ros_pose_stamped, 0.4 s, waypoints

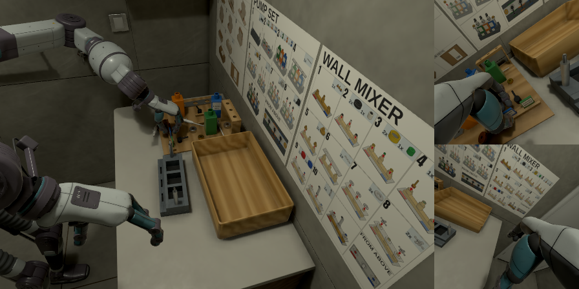R 613 -354 1210, 1 0 -100, 100 0 1, 119, tips 21 -14 152, 30 130 154, 6 130 154. L 681 282 939, -1 0 -100, -99 -16 1, 19, tips 21 -38 153, 33 -77 154, 9 -77 154. Camera 765 -637 1711, 10 72 -69, 99 -11 2
right_pose: {position: {x: 0.6128, y: -0.3540, z: 1.2100}, orientation: {x: 0.707, y: 0.707, z: 0.003, w: 0.001}}
right_gripper: {position: 0.1190}
right_thumb: {thumb_x: 0.0213, thumb_y: -0.0137, thumb_z: 0.1519}
right_index: {index_x: 0.0299, index_y: 0.1297, index_z: 0.1536}
right_middle: {middle_x: 0.0058, middle_y: 0.1303, middle_z: 0.1545}
left_pose: {position: {x: 0.6810, y: 0.2820, z: 0.9390}, orientation: {x: 0.761, y: -0.649, z: -0.001, w: 0.003}}
left_gripper: {position: 0.0187}
left_thumb: {thumb_x: 0.0212, thumb_y: -0.0382, thumb_z: 0.1530}
left_index: {index_x: 0.0333, index_y: -0.0771, index_z: 0.1543}
left_middle: {middle_x: 0.0090, middle_y: -0.0775, middle_z: 0.1545}

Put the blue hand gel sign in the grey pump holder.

right_pose: {position: {x: 0.6124, y: -0.3539, z: 1.2099}, orientation: {x: 0.707, y: 0.708, z: 0.003, w: 0.001}}
right_thumb: {thumb_x: 0.0212, thumb_y: -0.0135, thumb_z: 0.1519}
right_index: {index_x: 0.0300, index_y: 0.1295, index_z: 0.1536}
right_middle: {middle_x: 0.0057, middle_y: 0.1302, middle_z: 0.1545}
left_gripper: {position: 0.0099}
left_thumb: {thumb_x: 0.0212, thumb_y: -0.0432, thumb_z: 0.1530}
left_index: {index_x: 0.0333, index_y: -0.0731, index_z: 0.1543}
left_middle: {middle_x: 0.0090, middle_y: -0.0724, middle_z: 0.1545}
